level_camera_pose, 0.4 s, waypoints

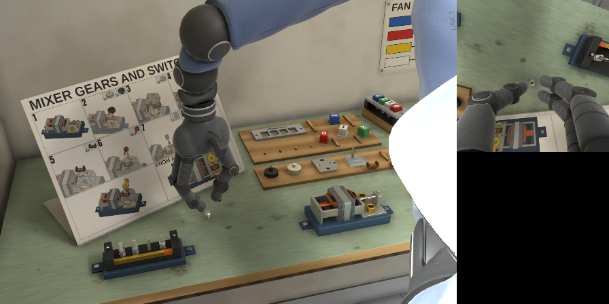R -72 599 874, 0 100 0, -89 0 -45, 18, tips 0 -21 177, 15 19 178, -15 19 178. Base. Camera 662, -2 50 87, 100 5 0
R482650469500600500411500455018t500500500i500500500m500500500 B500500500

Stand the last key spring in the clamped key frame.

R482660469500600500411500455018i500501500
